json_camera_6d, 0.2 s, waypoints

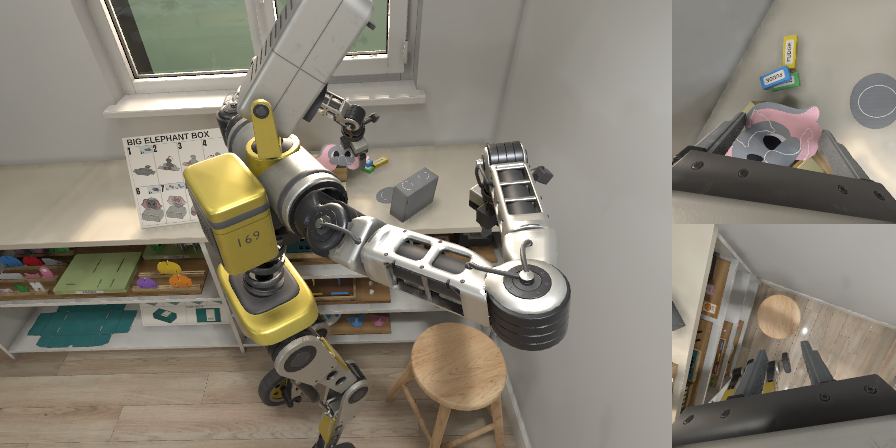R 326 30 843, 23 64 73, 53 55 -65, 46. L 66 -246 1452, 6 37 93, 42 84 -36, 102. Base. Camera 923, -5 -74 -67
{"right": {"position": [0.326, 0.030, 0.843], "rotation": [0.819, -0.534, 0.212, 0.526, 0.549, -0.650], "gripper": 0.046}, "left": {"position": [0.066, -0.246, 1.452], "rotation": [0.906, -0.410, 0.102, 0.418, 0.835, -0.357], "gripper": 0.102}, "base": [0.000, 0.000, 0.000]}

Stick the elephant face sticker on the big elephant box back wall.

{"right": {"position": [0.327, 0.030, 0.843], "rotation": [0.819, -0.533, 0.212, 0.526, 0.549, -0.650], "gripper": 0.046}, "left": {"position": [0.128, -0.225, 1.447], "rotation": [0.767, -0.574, 0.287, 0.639, 0.640, -0.427], "gripper": 0.096}, "base": [0.000, 0.000, 0.000]}
